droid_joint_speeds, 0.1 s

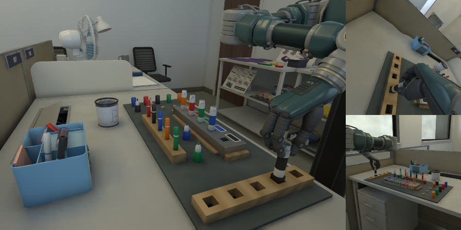R joints 84 -2 -97 93 -131 99 -68, 493 165 102, 0 0 -100, 95 -30 0, 11, tips 16 36 125, 22 62 124, 4 62 123, -10 40 66, -22 39 59. Torso joints 623. Base. Camera 840 393 304, -38 -85 -36, -92 40 3

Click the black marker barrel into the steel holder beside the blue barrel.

[0.15, 0.33, 0.10, 0.35, 0.12, 0.08, -0.04, 1.00, 0.000, 0.000, 0.000, 0.000, 0.000, 0.000, 0.000, 0.000, 0.000, 0.000, 0.000, 0.000, 0.000, 0.000, 0.000, 0.000, 0.000, 0.000, 0.00]
